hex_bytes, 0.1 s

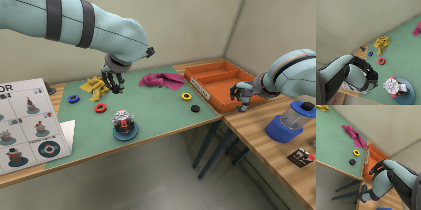R 268 306 329, 0 100 0, 3 0 100, 20, tips 14 17 90, 14 62 91, 5 37 62. L -137 265 363, -2 100 2, 84 3 -55, 24, tips 13 -19 105, 20 -56 105, 5 -57 106. Base. Camera 508, 1 69 73, 100 -2 0

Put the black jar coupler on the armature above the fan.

800800800800800800C0C8008008008008008008008008007FE7FD8F9800800800E11800800800800800800800800800800800800
